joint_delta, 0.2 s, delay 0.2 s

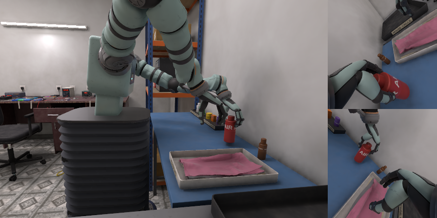R joints 110 94 -126 141 51 -58 107, 402 -289 151, 0 0 -100, 100 1 0, 49, tips 12 9 104, 18 70 105, 4 70 105. L joints 72 3 -47 60 69 -73 21, 550 -149 102, 0 1 -100, -55 84 0, 42, tips 13 -9 104, 18 -64 105, 4 -63 105. Torso joints 241. Base. Camera 187 -861 308, 8 98 -19, 100 -8 1

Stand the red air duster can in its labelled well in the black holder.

R500500500500500500500501t500500500i500500500m500500500 L508510507520514475515485t501479497i500513498m500507499 B500500500
